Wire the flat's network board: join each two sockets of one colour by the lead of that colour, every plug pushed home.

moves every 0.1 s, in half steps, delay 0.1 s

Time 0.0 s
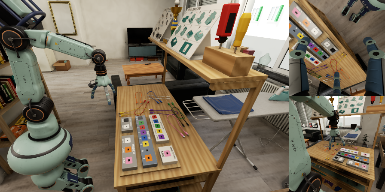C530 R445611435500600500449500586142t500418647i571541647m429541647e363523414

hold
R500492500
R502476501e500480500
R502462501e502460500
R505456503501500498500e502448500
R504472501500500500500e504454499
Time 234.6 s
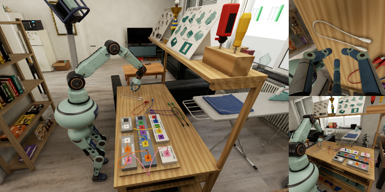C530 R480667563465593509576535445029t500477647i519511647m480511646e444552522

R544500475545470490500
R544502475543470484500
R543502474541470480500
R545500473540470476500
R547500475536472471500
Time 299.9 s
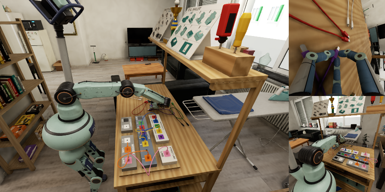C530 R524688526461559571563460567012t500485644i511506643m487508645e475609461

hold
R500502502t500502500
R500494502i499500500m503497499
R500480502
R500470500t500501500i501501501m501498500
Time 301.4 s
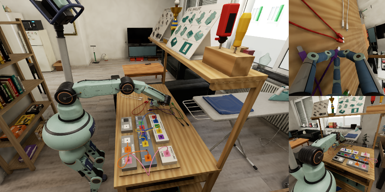C530 R525679526462557573564459565008t500487645i508504643m488508645e475601461

R509434496505514503500m507494496
R513422495507516504500m507493496
R513416493509518504500i499499500
R515414492511520504500
R517412494514520505500
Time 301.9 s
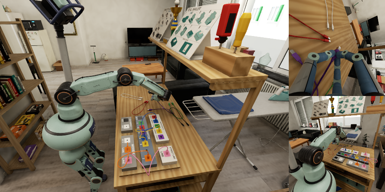C530 R529658525473550582575457551006t500487646i505503642m489508645e472581457

R519414494515520505500
R521416493517522502500
R521414493517522502500
R521416493517522502500t500508496i497499498m508491495
R523416493517522502500t500509495i496498497m510490493
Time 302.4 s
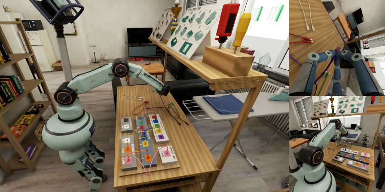C530 R535634524490536593584453527006t500487646i505502642m489508645e467566452

R523418493519522502500t500510495i495498497m511489493
R523418493520522499500t500511495m512489492
R523416495520522499500t500512494i495497497m514488490
R523416495518524500500t500513493i494496497m516487489
R523416495518524498500t500514492i493496496m517486488
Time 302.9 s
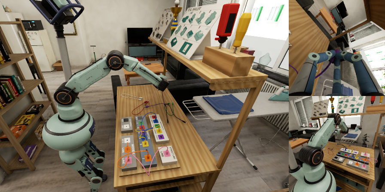C530 R542611522510519598587451501003t500488645i503502641m489507645e461554449

R521416495518524496500i494496496
R519416495516526496500
R518418496514526497500
R514426499514524497500
R512438499509520496500i495497497m517486487
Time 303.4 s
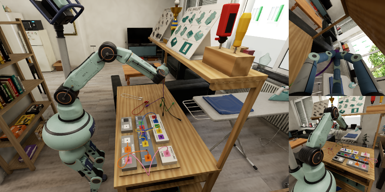C530 R548589521533505594583450474003t500488645i502502641m489507645e452542449

R510450498507516496500
R506464499506512499500
R504476499504510499500
R502484500i496497498m517485487
R502492500
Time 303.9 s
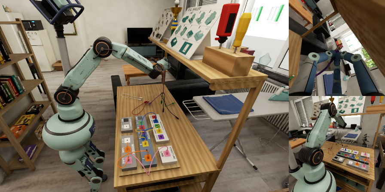C530 R550579520543500590578450463003t500488645i502502641m488507645e447538449

R502498501500502500500
R500500500
hold
hold
Rt500515491i498497498
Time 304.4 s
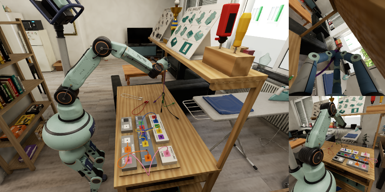C530 R550579520543500590578450462003t500488645i502502641m488507645e447537449

hold
hold
Ri498498499m518484486
hold
hold
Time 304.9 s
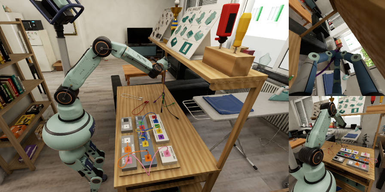C530 R550579520543500590578450462003t500488645i503502641m488507645e447537449

hold
hold
hold
hold
hold
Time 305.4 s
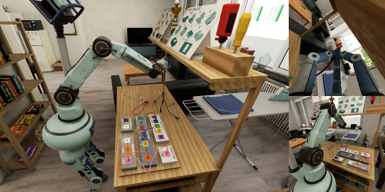C530 R550579520543500590578450462003t500488645i503502641m488507645e447537449

Rt499515491i499498499
hold
hold
Rt499515491i499499500m518483485
hold
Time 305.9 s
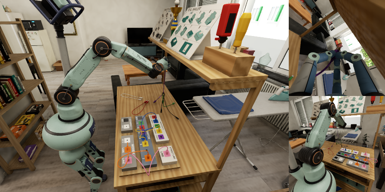C530 R550579520543500590578450462003t500488645i503502642m489507645e447537449

hold
hold
hold
R498498511500498500500
R495498522
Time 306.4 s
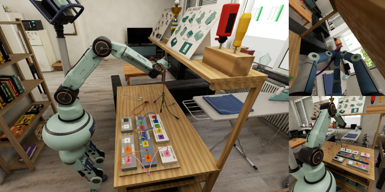C530 R550579521543500590578450463003t500488645i503502642m489507645e447537449

R493500532500498498500
R492498537500498498500
R491498541500496500500
R488498546
R489498550500498500500
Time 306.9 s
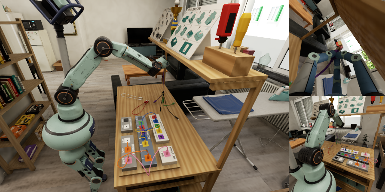C530 R547578532541500591579450465003t500488645i503502642m489507645e447538454

R489498550500496500500
R489498548
R489498548500498500500
R487496548500498500500
R487498548500496500500
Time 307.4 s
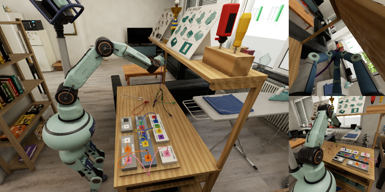C530 R543578546538500593580450467003t500488645i503502642m489507645e446539459

R487498548
R489498548500498500500
R488498546500498500500
R489500542500498500500
R490498535500498500500
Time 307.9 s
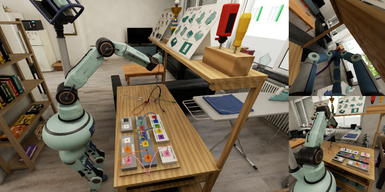C530 R540577558536500593581450469003t500488645i503502642m489507645e446541465

R492498527
R494498520t499516491i499500500
R497500513
R497500507
R499500504500498500500
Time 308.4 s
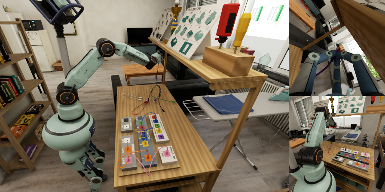C530 R539577563535500594581450469004t500488645i504502642m489507645e446542467

hold
hold
hold
hold
hold
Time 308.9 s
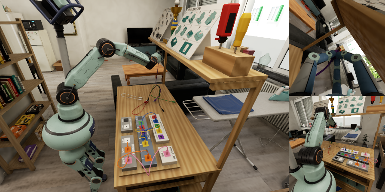C530 R539577563535500594581450470004t500488645i504502642m489507645e446542467

hold
hold
hold
hold
hold
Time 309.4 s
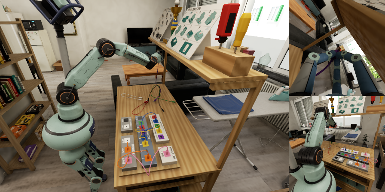C530 R539577563535500594581450470004t500488645i504502642m489507645e446542467

hold
hold
hold
hold
R494498491
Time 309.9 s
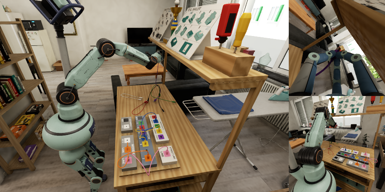C530 R539577563535500594581450470004t500488645i504502642m489507645e446542467

R488498484
R482496475502502501500
R481494470
R477492464502500500500
R473490463
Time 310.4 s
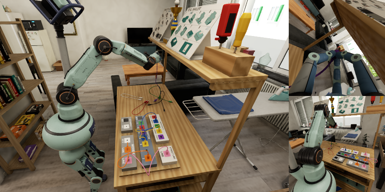C530 R534576556535498593581450468004t500488645i504502642m489507645e442537463

R473488463
R475484463502498500500t499514492i501500500m516485487
R477480464t499510494i503501501m513488490
R478476466t499510494
R479472470t499511494m513487490
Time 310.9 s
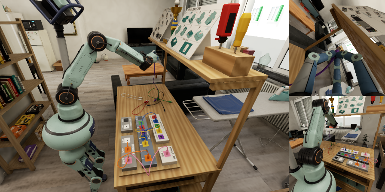C530 R527570545535497594581450469005t500488645i506503643m489508645e435530457

R481466472500498500500t499508496i502501501m510489493
R484462475t500506498i498499499m507492496
R487460478498498500500
R490462482496498501500t500507497
R492462485i499500499
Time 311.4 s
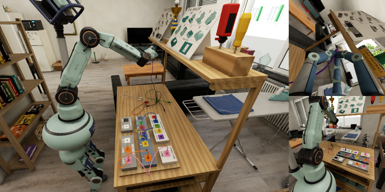C530 R523560539533499594582450471005t500487646i505503643m489508645e428525452

R495466489498498500500t500508496i502502501m508491494
R496472491498498500500t500510495i500501500m510489493
R497480495498498500500t500507496i500500499m507492495
R497486497i499499499
R500492498
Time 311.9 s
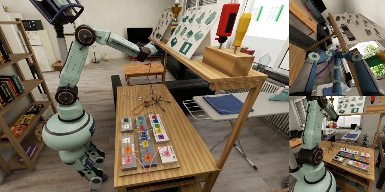C530 R522554537532500595582450472005t500487645i505503642m489508645e425523451

hold
hold
hold
hold
hold
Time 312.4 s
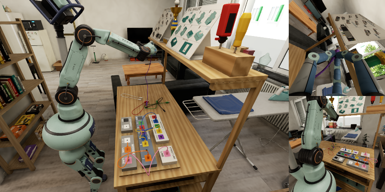C530 R522554537532500595582450472005t500487645i505503642m489508645e425523450

hold
hold
hold
hold
hold
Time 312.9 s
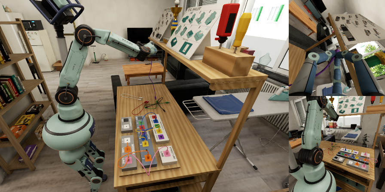C530 R522554537532500595582450472005t500487645i505503642m489508645e425523450

hold
Rm506492496
hold
hold
hold
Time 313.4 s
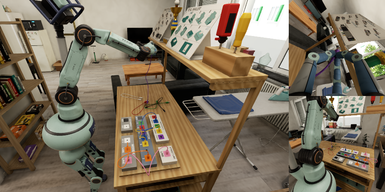C530 R522554537532500595582450472005t500487645i505503642m489508645e425523450

hold
hold
hold
hold
hold
